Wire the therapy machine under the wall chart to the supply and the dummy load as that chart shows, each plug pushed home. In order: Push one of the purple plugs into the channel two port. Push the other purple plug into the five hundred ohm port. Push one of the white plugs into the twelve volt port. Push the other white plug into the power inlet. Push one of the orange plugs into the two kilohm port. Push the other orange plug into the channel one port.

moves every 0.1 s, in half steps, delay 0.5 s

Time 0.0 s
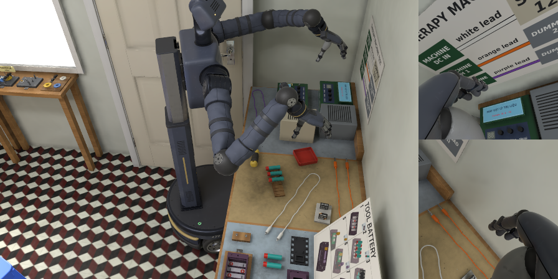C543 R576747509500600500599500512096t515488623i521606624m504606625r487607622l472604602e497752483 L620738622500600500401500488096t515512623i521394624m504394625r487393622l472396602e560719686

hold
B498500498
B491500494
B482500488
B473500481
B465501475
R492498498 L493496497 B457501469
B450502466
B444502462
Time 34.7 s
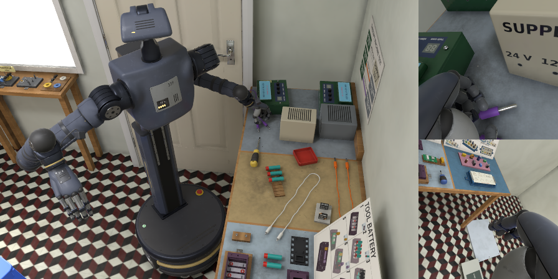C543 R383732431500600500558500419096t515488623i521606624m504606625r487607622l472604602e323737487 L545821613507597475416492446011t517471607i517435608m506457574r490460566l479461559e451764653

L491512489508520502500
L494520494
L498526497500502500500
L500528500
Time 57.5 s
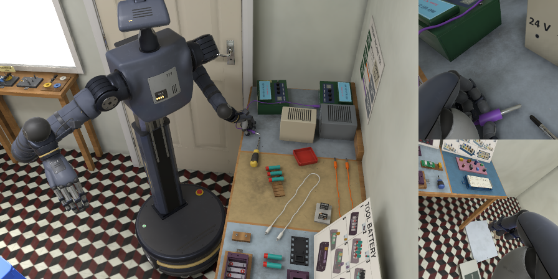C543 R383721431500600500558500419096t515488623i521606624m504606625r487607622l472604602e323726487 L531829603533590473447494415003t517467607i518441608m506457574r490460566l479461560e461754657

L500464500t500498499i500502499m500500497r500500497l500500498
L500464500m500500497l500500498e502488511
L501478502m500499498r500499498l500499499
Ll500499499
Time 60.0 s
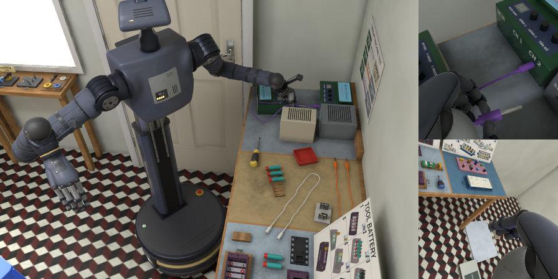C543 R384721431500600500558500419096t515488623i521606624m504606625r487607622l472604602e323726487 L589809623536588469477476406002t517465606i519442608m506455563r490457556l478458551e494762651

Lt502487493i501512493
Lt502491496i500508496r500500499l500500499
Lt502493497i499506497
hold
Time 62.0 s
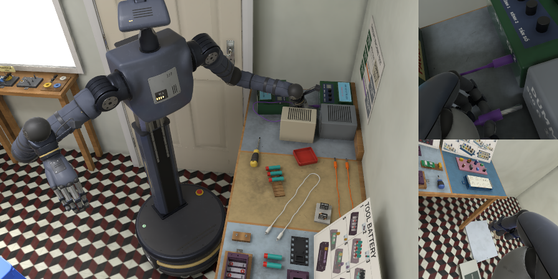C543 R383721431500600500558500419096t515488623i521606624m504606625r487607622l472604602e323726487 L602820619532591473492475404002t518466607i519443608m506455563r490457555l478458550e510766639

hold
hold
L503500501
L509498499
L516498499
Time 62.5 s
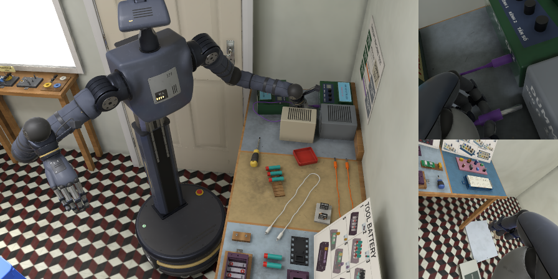C543 R384721431500600500558500419096t515488623i521606624m504606625r487607622l472604602e323726487 L602820618532591472489475404002t518466607i519443608m506455563r490457555l478458550e510766640

L516498499
L513500498
L512500497
L511500498
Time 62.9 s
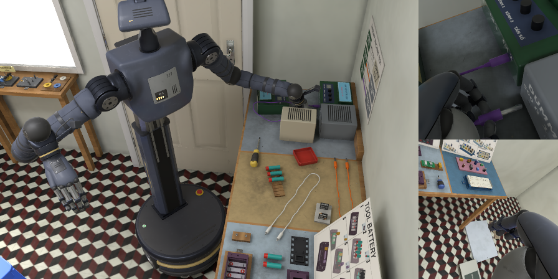C543 R384721431500600500558500419096t515488623i521606624m504606625r487607622l472604602e323726487 L602821618531591472487474404002t518466607i519443608m506455563r490457555l478458550e510766640

L506500498
hold
hold
L511500498t501492496i501507496l501500501
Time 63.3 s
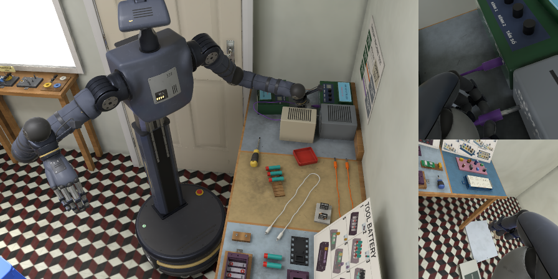C543 R384721431500600500558500419096t515488623i521606624m504606625r487607622l472604602e323726487 L605820618531591472487474404002t518466607i519443608m506455563r490457555l478458550e512765639

L519500497t502489494i502510494
L521500496t502488493i502511493
L518500495t503485492i503513492
L517500496t503483491i503515491
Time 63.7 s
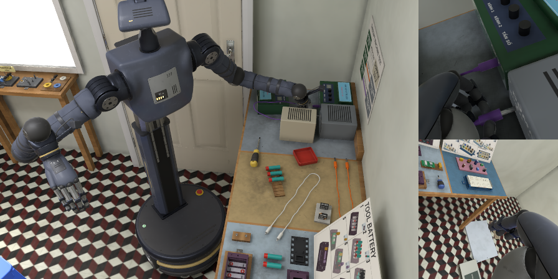C543 R384721431500600500558500419096t515488623i521606624m504606625r487607622l472604602e323726487 L607820618531591472487474404002t518466607i519443608m506455563r490457555l478458550e514765638

L517498496t504481490i504517489
L520498494t505479488i505519487
L523498495t505477486i505521485
L524496493
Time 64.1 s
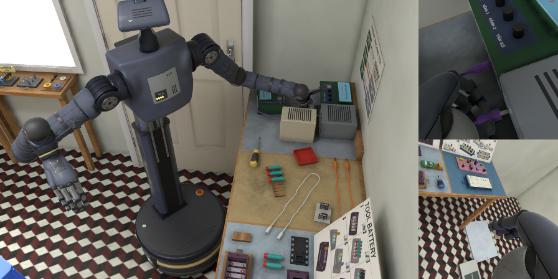C543 R383721431500600500558500419096t515488623i521606624m504606625r487607622l472604602e323726487 L609821617531591472487474404001t517465606i518443607m506455563r490457556l478458551e516765636

L523498495
L520496494t506478486
L518496495
hold
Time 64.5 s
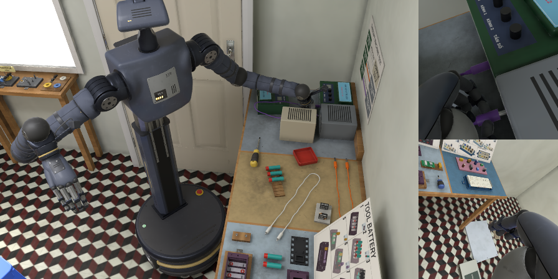C543 R383721431500600500558500419096t515488623i521606624m504606625r487607622l472604602e323726487 L610820617532591472488474404001t516465606i518443607m506455563r490457556l478458551e517765635

hold
Lt505478485
hold
hold
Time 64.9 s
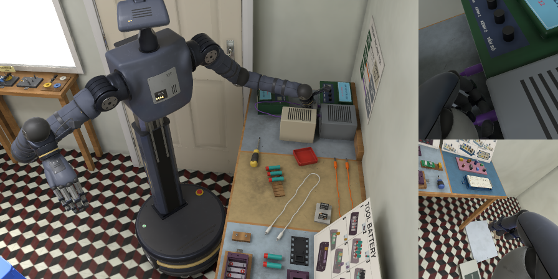C543 R383721431500600500558500419096t515488623i521606624m504606625r487607622l472604602e323726487 L612820616531591472488474404001t516464606i518442607m506455563r490457556l478458551e519765634

L511496498
L504498499
L500498500
L496500501e497496509
L496500501
Lt504480486i505520486
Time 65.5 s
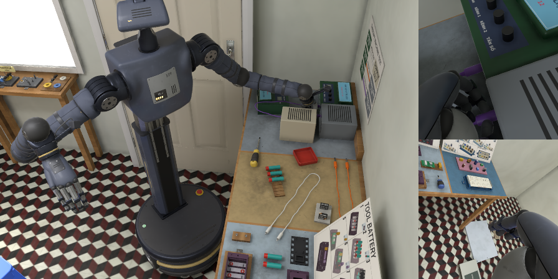C543 R383721431500600500558500419096t515488623i521606624m504606625r487607622l472604602e323726487 L613820616531591472488474404000t515464606i518442608m506455563r490457556l478458551e519764634

Lt504479486
Lt503478485i505521485
Lt502483489i503517489
Lt501494497i501506497
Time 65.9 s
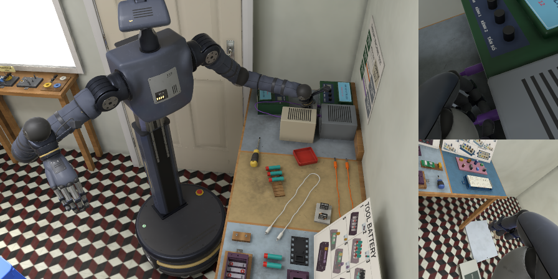C543 R384721431500600500558500419096t515488623i521606624m504606625r487607622l472604602e323726487 L612820616532590472487475404000t517464606i518442608m506455563r490457556l478458551e518764635

L498498501t500501500i499500500
Lt500502500i499498500
Lt500503501i500497500
Lt500504501i500496500
Lt500506501i499494500m500501505r500502504l501502503
Lt500503499m500501506l500501503
Li499498500m500500506r500502506l500502505
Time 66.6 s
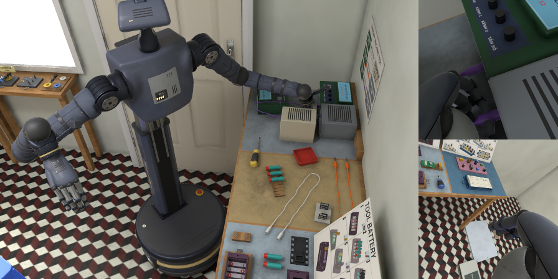C543 R384721431500600500558500419096t515488623i521606624m504606625r487607622l472604602e323726487 L612820617531591472487474404002t517465606i518442608m506455563r490457556l478458551e518764635

Lm500500506r500500504
Lm500501505r500500504
L500498500r500500502l500500502
L498494501m500500502r500500502
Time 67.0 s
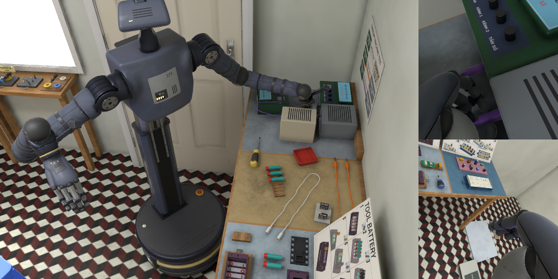C543 R384721431500600500558500419096t515488623i521606624m504606625r487607622l472604602e323726487 L612820617531591472487474404009t517470607i518436608m506455564r490458557l479459552e518764635

L491474501r500500502l500500502
L482452502
L482430502502508499500l501500501
L487414502502516499500e494474538
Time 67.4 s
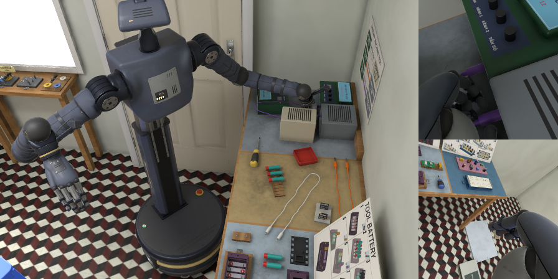C543 R384721431500600500558500419096t515488623i521606624m504606625r487607622l472604602e323726487 L612820617531591472487474404011t517472606i517434608m506456572r490459563l478461557e518764635

L490396492502524499500e502466539
L487392477503530498500e506468534
L475414447503532498500e504478521
L460444418502534499500e504490509
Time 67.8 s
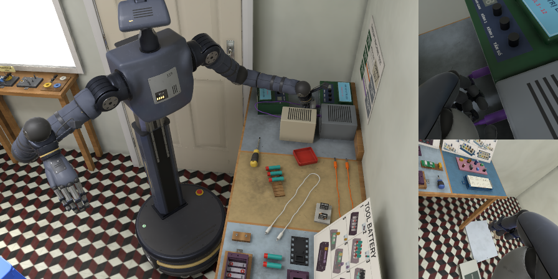C543 R384721431500600500558500419096t515488623i521606624m504606625r487607622l472604602e323726487 L610815617532591472487474404011t517472606i517434608m506457574r490459565l478461559e517763638

L453470399501540497500e499498503
L448488393499544496500e500502500
L447496391499540496500e506502494
L448500388499536496500e515504483
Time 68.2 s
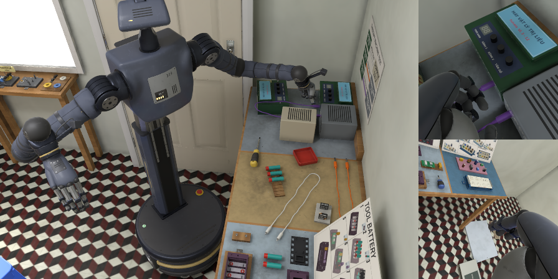C543 R384721431500600500558500419096t515488623i521606624m504606625r487607622l472604602e323726487 L607793615528591468471477407011t517472606i517434608m506457574r490459566l479461559e516757646

L447502387499536496500e522506476
L447502387501534497500e528508470
L447500387499534498500e531508460
L447500387498534497500e531510453
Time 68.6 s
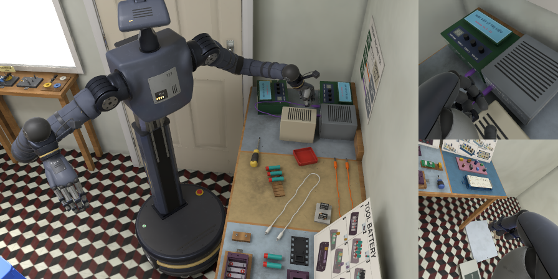C543 R384722431500600500558500419096t515488623i521606624m504606625r487607622l472604602e323726487 L597785594520590463445479419011t517471606i517434608m506457574r490459566l479461559e517756647

L447500387499534496500e530516444
L447500387499534496500e527520436
L446500385499534498500e522522428
L446500385499534498500e518524421
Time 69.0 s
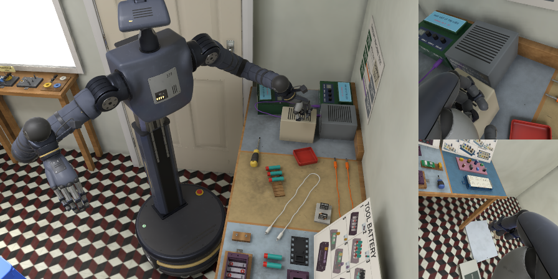C543 R384721431500600500558500419096t515488623i521606624m504606625r487607622l472604602e323726487 L584785569513590459425482437011t517471606i517434608m506457574r490459566l479461559e522757642

L447500387499534496500e513522417
L447502387499534496500e507522416
L447500387499534496500e502518412
L447502387501534497500e500512413
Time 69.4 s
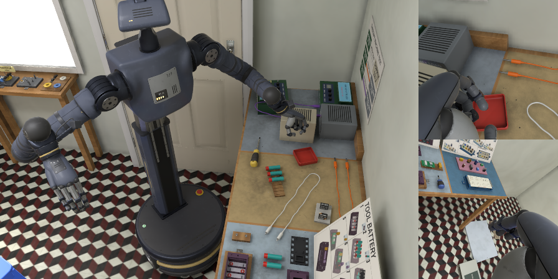C543 R384721431500600500558500419096t515488623i521606624m504606625r487607622l472604602e323726487 L572785544505590457410485458011t517471606i517434608m506457574r490459566l479461559e528760630

L448506388501540497500e500506421
L448514393499544496500e500504431
L452528398498542497500e493504438
L455544403498536497500e485506441
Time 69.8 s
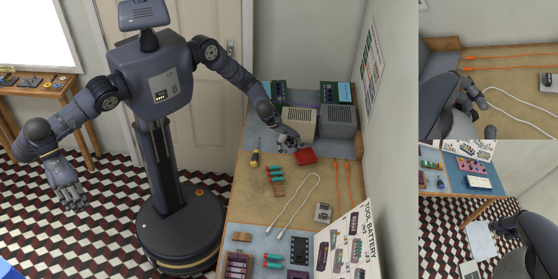C543 R384721431500600500558500419096t515488623i521606624m504606625r487607622l472604602e323726487 L560785519496590457402487482011t517471606i517434608m506457574r490459566l479461559e531765611

L458564410496530498500e477508448
L460580418496528498500e475510454
L465592429496530498500e476508463
L473594444496528498500e480506470
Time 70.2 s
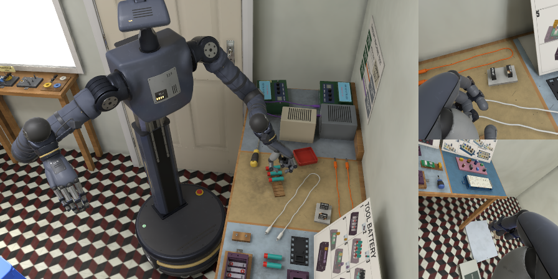C543 R384722431500600500558500419096t515488623i521606624m504606625r487607622l472604602e323726487 L548787494487591461401491512011t517471606i517434608m506457574r490459566l479461559e532767593

L484576461497522499500
L490552478497514499500
L496528491497506499500
hold
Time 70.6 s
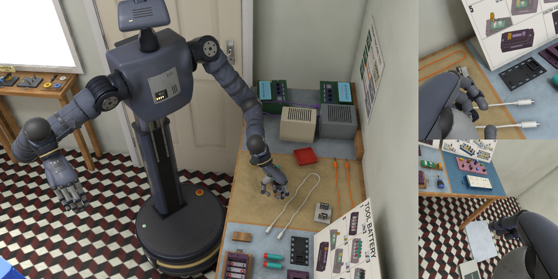C543 R383721431500600500558500419096t515488623i521606624m504606625r487607622l472604602e323726487 L538800474479591464407493536011t517471606i517434608m506457574r490459566l479461559e527769580

hold
hold
hold
L505516489501508502500
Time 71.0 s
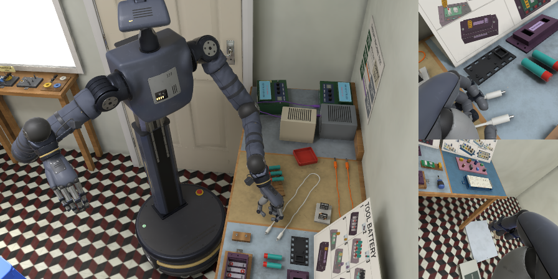C543 R384722431500600500558500419096t515488623i521606624m504606625r487607622l472604602e323726487 L533816464475591467415495552011t517471606i517434608m506457574r490459566l479461559e524769574

L508530480501516502500
L508530480500514500500
L505528489500508500500
L504526495
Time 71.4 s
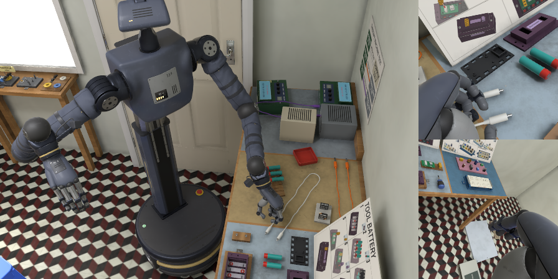C543 R384721431500600500558500419096t515488623i521606624m504606625r487607622l472604602e323726487 L533817464474591467415495553011t517471606i517434608m506457574r490459566l479461559e524769574

L500528500
L498526501
L500524500
L503514501
